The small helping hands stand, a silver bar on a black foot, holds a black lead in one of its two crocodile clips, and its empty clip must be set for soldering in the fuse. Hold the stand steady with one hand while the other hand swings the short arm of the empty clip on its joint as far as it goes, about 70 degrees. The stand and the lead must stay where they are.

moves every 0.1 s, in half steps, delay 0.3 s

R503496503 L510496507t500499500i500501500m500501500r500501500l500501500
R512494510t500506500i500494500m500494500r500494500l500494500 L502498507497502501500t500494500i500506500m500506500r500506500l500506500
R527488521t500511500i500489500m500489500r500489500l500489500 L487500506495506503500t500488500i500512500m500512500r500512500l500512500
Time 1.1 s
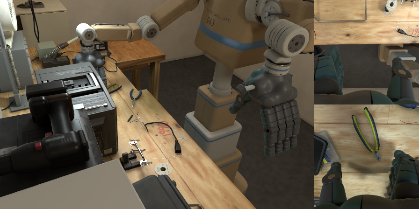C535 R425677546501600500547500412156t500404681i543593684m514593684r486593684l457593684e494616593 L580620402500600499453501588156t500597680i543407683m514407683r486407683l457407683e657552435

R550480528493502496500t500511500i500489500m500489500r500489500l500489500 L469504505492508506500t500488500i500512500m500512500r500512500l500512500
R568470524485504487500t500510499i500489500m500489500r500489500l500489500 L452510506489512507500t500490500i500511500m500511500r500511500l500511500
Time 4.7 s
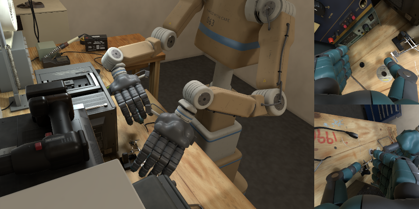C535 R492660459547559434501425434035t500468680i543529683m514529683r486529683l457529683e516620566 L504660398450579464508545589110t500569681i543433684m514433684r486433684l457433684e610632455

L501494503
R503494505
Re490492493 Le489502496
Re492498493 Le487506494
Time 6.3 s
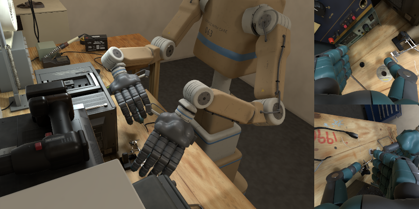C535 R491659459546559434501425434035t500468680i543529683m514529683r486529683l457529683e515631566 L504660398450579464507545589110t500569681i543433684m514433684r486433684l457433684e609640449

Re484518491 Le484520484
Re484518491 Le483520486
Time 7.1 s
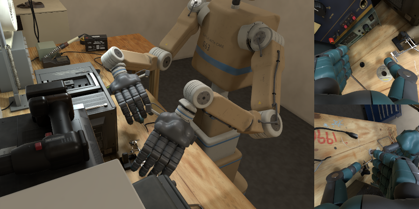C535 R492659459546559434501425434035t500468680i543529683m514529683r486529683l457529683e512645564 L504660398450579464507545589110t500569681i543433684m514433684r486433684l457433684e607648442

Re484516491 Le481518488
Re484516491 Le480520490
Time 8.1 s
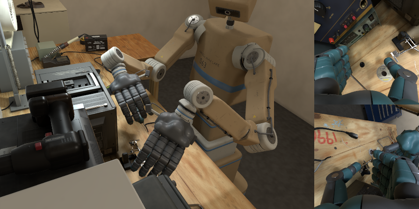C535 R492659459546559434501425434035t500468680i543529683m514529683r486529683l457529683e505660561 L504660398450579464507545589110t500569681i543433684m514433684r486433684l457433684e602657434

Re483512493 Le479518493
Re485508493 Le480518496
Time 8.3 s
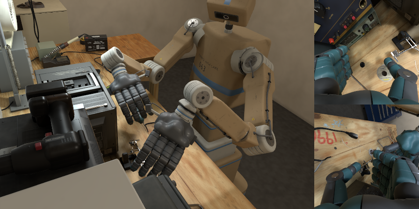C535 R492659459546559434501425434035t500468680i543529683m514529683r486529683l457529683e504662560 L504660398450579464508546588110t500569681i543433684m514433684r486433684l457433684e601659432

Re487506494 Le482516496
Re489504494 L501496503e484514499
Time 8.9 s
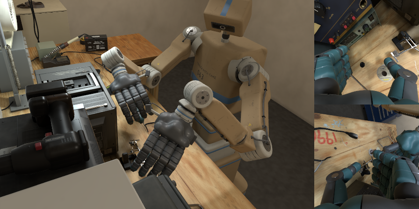C535 R492659459546559434501425434035t500468680i543529683m514529683r486529683l457529683e500668559 L504660398450579464508546589110t500569681i543433684m514433684r486433684l457433684e598663429

R501498504e495496496 Le487510502
Re495498496
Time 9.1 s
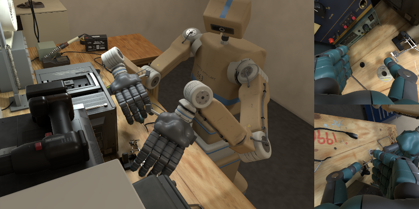C535 R492659459547559434501425434035t500468680i543529683m514529683r486529683l457529683e499669558 L504660398450579464508545589110t500569681i543433684m514433684r486433684l457433684e597664428

hold
hold
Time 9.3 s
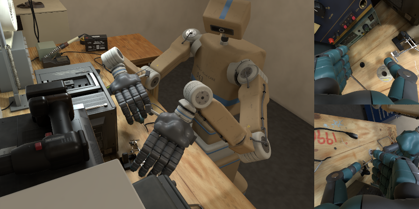C535 R492659459547559434501425434035t500468680i543529683m514529683r486529683l457529683e499670558 L504660398450579464508545589110t500569681i543433684m514433684r486433684l457433684e597664428

hold
hold
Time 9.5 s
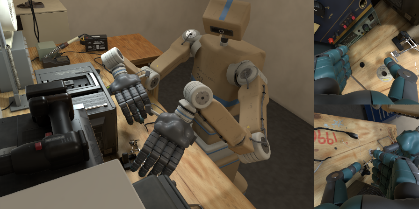C535 R492660459547559434501425434035t500468680i543529683m514529683r486529683l457529683e498670558 L504660398450579464508545589110t500569681i543433684m514433684r486433684l457433684e596665428

hold
R506504494 L501504504
R512512483498498499500 L503510505
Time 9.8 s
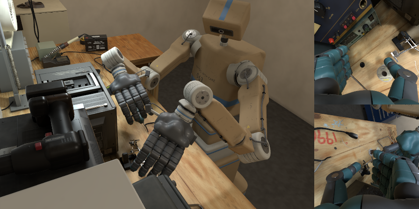C535 R492659459547559434501425434035t500468680i543529683m514529683r486529683l457529683e498670558 L504660398450579464508546589110t500569681i543433684m514433684r486433684l457433684e596665428

R517522472 L505516506
R520528464498498499500 L505522506
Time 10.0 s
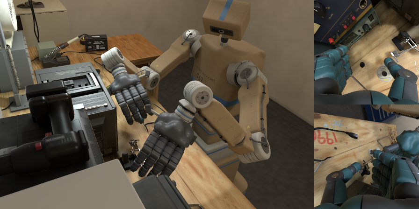C535 R492660459547559434501425434035t500468680i543529683m514529683r486529683l457529683e498670558 L504660398450579464508546589110t500569681i543433684m514433684r486433684l457433684e597665428

R520532462496496499500 L505526506
R518534464496496499500 L504524508
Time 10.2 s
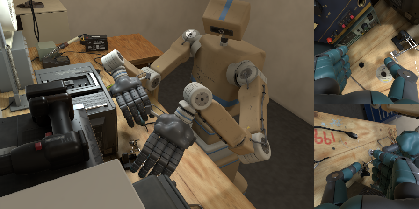C535 R493662456547558434501425434035t500468680i543529683m514529683r486529683l457529683e499670557 L504662398450579464508546589110t500569681i543433684m514433684r486433684l457433684e597666428

R516538469496496499500 L504524508
R515538473 L505522506
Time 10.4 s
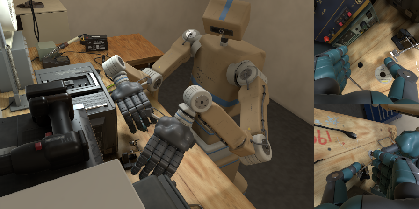C535 R495665451548558434502424435035t500468680i543529683m514529683r486529683l457529683e502671555 L505665398450579464508546589110t500569681i543433684m514433684r486433684l457433684e598667428

R510534482498498499500 L505518506
R507524492 L503512505
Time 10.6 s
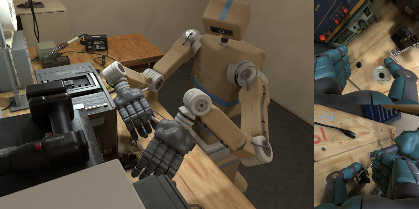C535 R497670447550557434503423436035t500468680i543529683m514529683r486529683l457529683e504671553 L505668399450579464508546589110t500569681i543433684m514433684r486433684l457433684e600669429

R504512499
hold
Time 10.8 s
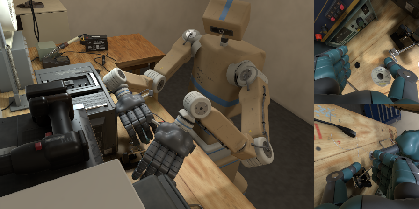C535 R499674444551556435503423436035t500468680i543529683m514529683r486529683l457529683e506671552 L505671399450579464508546589110t500569681i543433684m514433684r486433684l457433684e601671429

L501496503498500499500
hold
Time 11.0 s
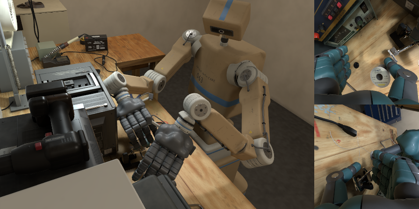C535 R499677442552555435503423437035t500468680i543529683m514529683r486529683l457529683e506671551 L505673399450579464508546589110t500569681i543433684m514433684r486433684l457433684e602672429

R503496505
hold
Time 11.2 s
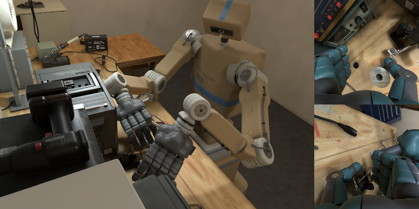C535 R499677442551555435503423437035t500468680i543529683m514529683r486529683l457529683e507672551 L505673399450579464508546589110t500569681i543433684m514433684r486433684l457433684e602672429

R501500509
R502504513
R501510511
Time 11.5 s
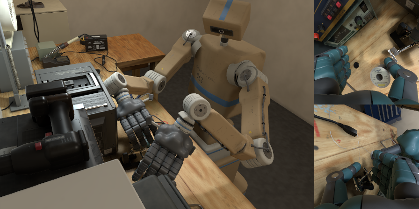C535 R499677443551556435503423437035t500468680i543529683m514529683r486529683l457529683e507672551 L505673399450579463508546588110t500569681i543433684m514433684r486433684l457433684e602673430

R503514505
R503516503
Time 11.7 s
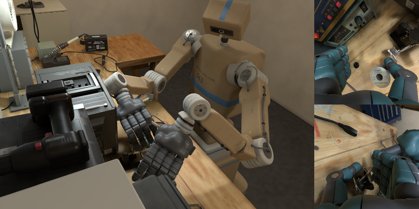C535 R499677443551556435503423437035t500468680i543529683m514529683r486529683l457529683e507672551 L505673399450579463508546588110t500569681i543433684m514433684r486433684l457433684e602673430

R503518505500500500500
Rl500498500
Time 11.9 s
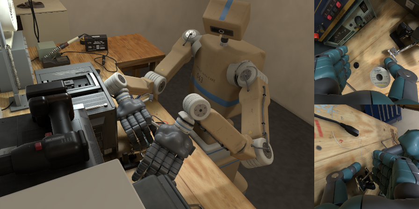C535 R499678444551556434503423437035t500468680i543529683m514529683r486529683l457529683e507674552 L505673399450579463508546588110t500569681i543433684m514433684r486433684l457433684e602673430

R501514503
Rl500496500
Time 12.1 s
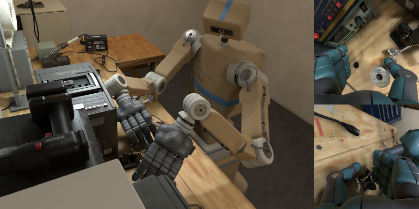C535 R499680444551555434504422438037t500468680i543531683m514531683r486531683l457531683e507675552 L505672399450579463508546588110t500569681i543433684m514433684r486433684l457433684e602673430

hold
Rl500495500
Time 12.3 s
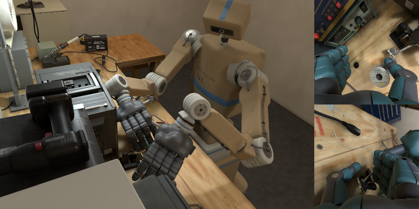C535 R499680444550555433504421439038t500468680i543532684m514532684r486532684l457532684e508676553 L505673399450579463508546588110t500569681i543433684m514433684r486433684l457433684e602673430

R501514503 L504496508
R501516503l500494500 L505498512
R501518503l500493500 L501498515
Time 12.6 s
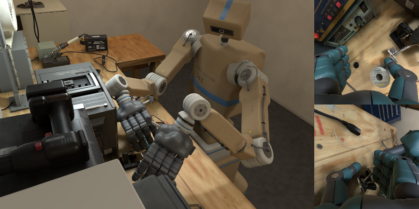C535 R499680444550554433505421439038t500468680i543532684m514532684r486532684l457532684e508676553 L505673399450579463508546588110t500569681i543433684m514433684r486433684l457433684e602673430

R501520503 L497498516502500501500
Ri500497500m500497500r500497500l500492500 L497498516506498502500t500503499
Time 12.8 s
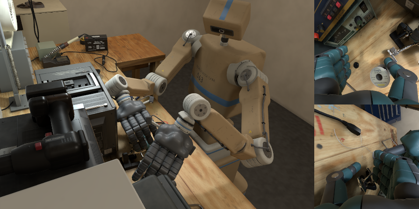C535 R499680444550554433505421439038t500468680i543532684m514532684r486532684l457532684e508676553 L505673400450579463508546588110t500569681i543433684m514433684r486433684l457433684e602673430

L501502517510494503500t500504499
R502518501l500491499 L503502516511492504500t500505499
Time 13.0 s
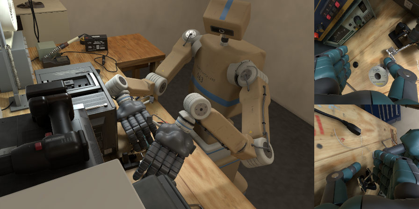C535 R499680444550554432505420440038t500468680i543532684m514532684r486532684l457532684e508676553 L506673401450579463508546588109t500568681i543433684m514433684r486433684l457433684e602673430

Rl500490499 L503502516513490504500t500506499
L503502516515490505500t500507499
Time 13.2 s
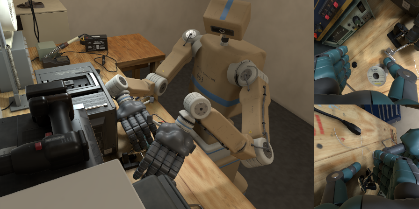C535 R499681444550554432505420440038t500468680i543532684m514532684r486532684l457532684e508677553 L506673401450579464508546589109t500567681i543433684m514433684r486433684l457433684e602673430

Rl500489499 L501502515513490504500t500508499
L499500510
